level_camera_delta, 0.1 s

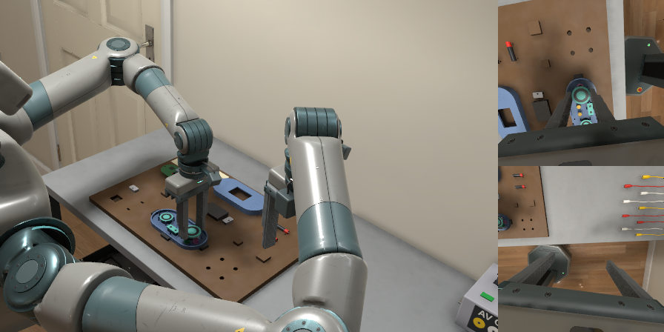R 120 667 746, 0 100 0, 59 0 -81, 128. L -81 896 1108, 0 100 0, -69 0 -72, 45. Base. Camera 945, 3 54 84, 100 -6 0

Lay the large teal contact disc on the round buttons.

R500500500500500500500 L500508500500500500497 B500500500
